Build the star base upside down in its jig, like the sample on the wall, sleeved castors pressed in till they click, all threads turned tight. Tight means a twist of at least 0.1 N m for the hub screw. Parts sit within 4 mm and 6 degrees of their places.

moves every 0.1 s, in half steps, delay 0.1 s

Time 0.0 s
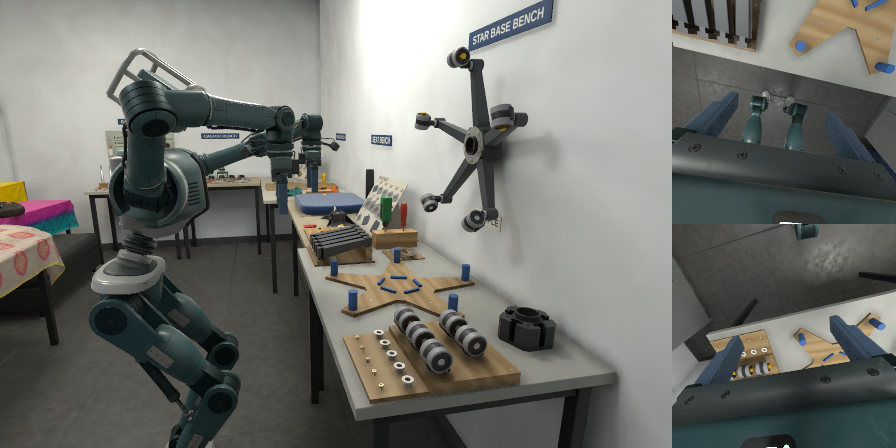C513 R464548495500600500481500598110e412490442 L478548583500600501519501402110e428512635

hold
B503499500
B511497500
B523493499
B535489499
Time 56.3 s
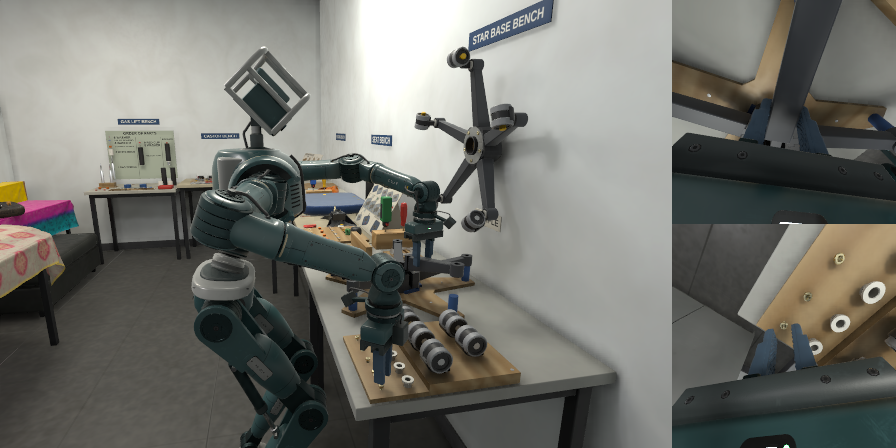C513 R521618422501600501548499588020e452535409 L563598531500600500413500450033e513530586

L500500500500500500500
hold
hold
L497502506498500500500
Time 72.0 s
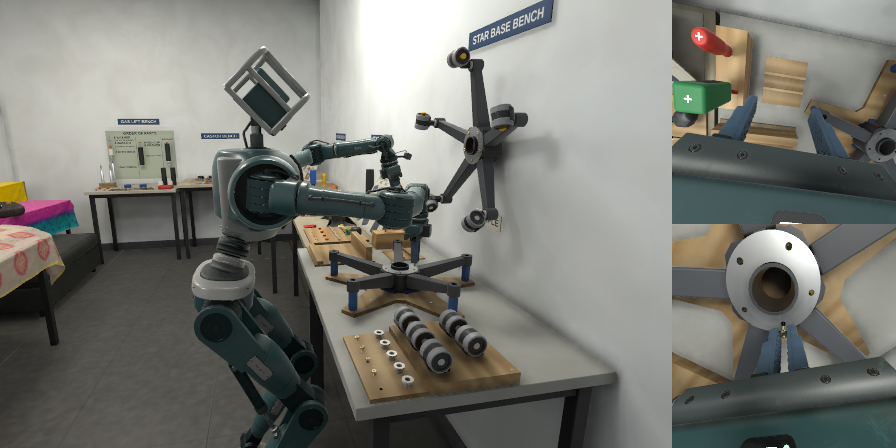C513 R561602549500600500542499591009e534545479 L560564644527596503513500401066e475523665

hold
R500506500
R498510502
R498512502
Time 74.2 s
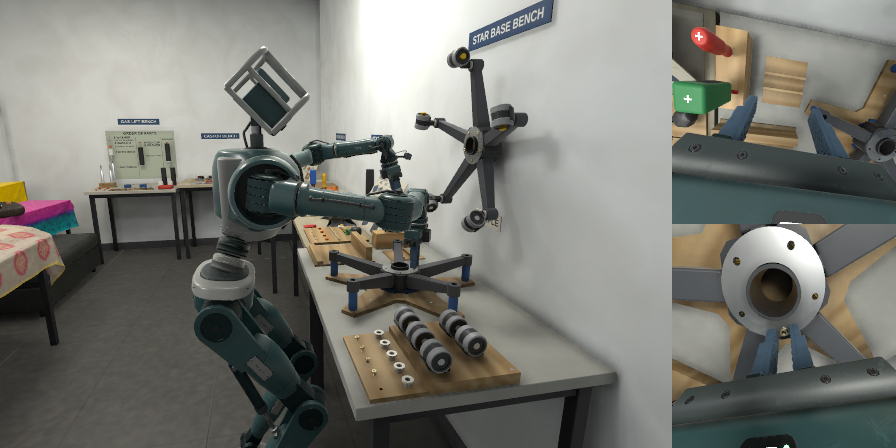C513 R561604549500600500541500591016e533546479 L560565644527596503513500401066e475523665

R472454426500518500500
R463472396500524500500e476482392
R458492381500528502500e464488382
R455502376500528502500
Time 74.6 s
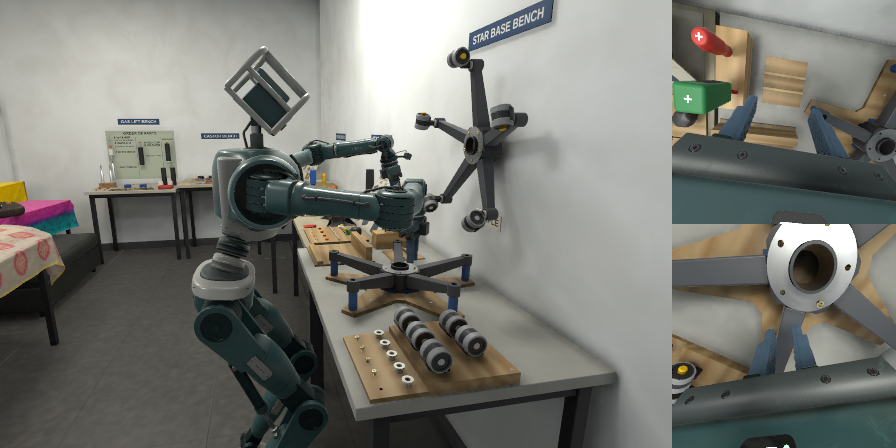C513 R555597532501600500554499584020e531542464 L560564644527596503513500401066e475523665

R453502374500530502500
R453502374500530500500
R453502372500530500500
R453502372500528502500
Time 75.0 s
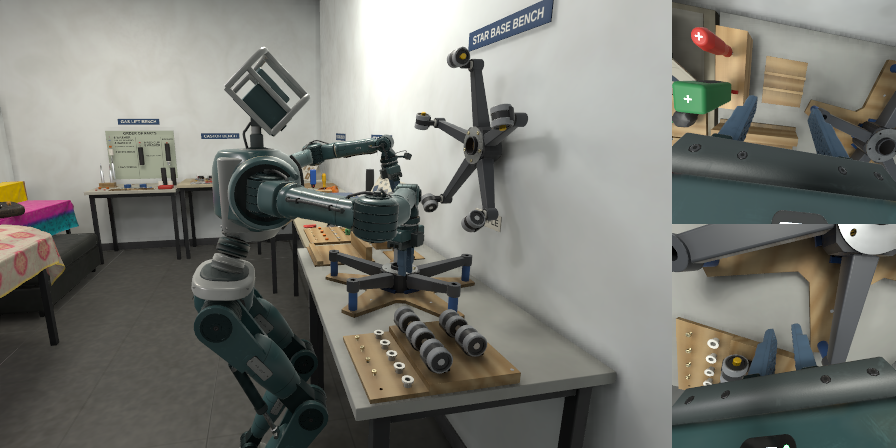C513 R545597506501600501570499571020e518541439 L560564644527596503513500401066e475524665

R453504372500530502500
R453504374500530502500
R455502374498530502500
R453502372498530502500
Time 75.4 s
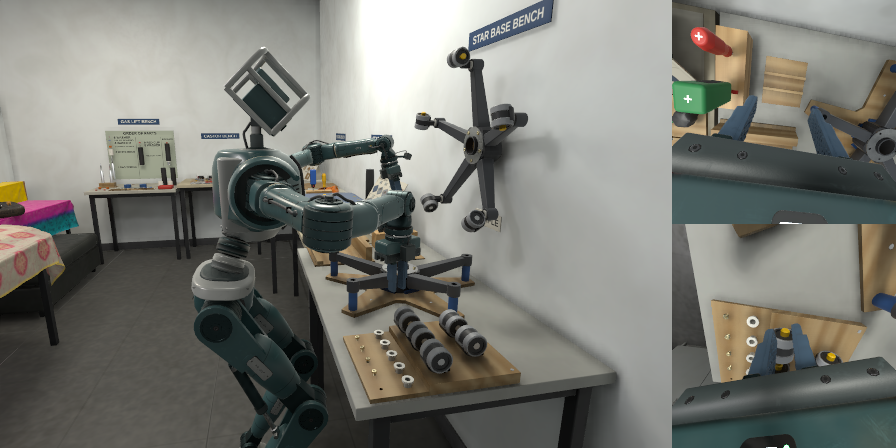C513 R535597479501600501584499554020e495540419 L560564644527596503513500401066e475524665

R453502374500528500500
R453502374500528500500
R455504376498530502500
R457520385498528502500e401486495 L502500500
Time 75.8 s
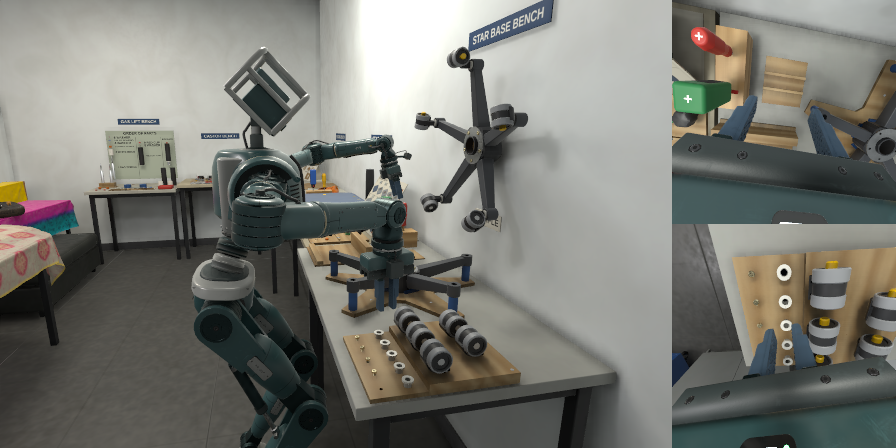C513 R525597453501600501594499535020e467536409 L560564644527596503513500401066e475524665

R463540398500524502500e421492500
R476566431500516500500
R486582463
R496576487498502500500
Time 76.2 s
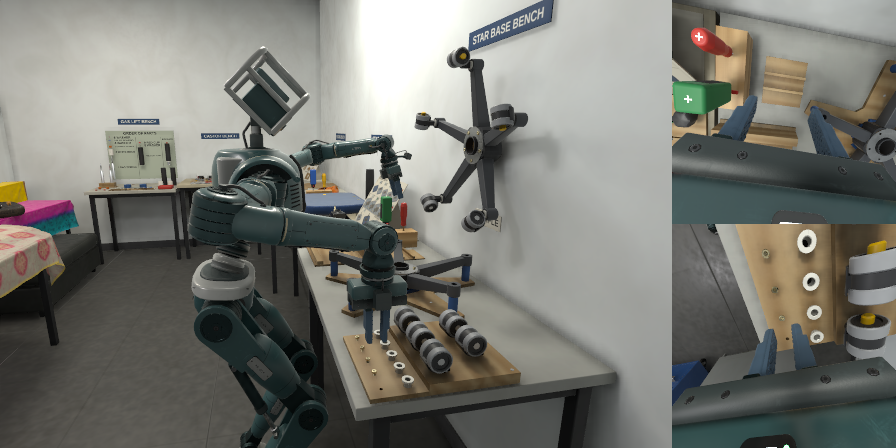C513 R518608435500600501598500520020e451533409 L561564644527596503513500401066e476523665

R500556498
R500530500
hold
hold
